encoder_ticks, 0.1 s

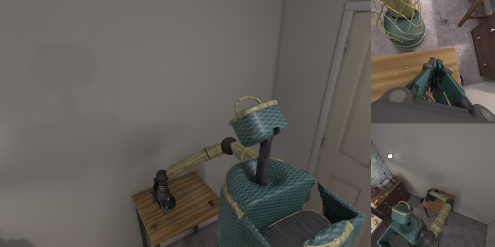R joints 83 5 72 82 113 68 90, 607 242 129, -42 15 -89, 35 94 0, 1. Torso joints 789. Camera -470 522 1313, 82 -35 -45, -42 -91 -5
2987,2104,2867,2985,3335,2827,3068,1,789

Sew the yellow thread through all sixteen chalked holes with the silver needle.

2986,2103,2866,2984,3333,2826,3068,0,789
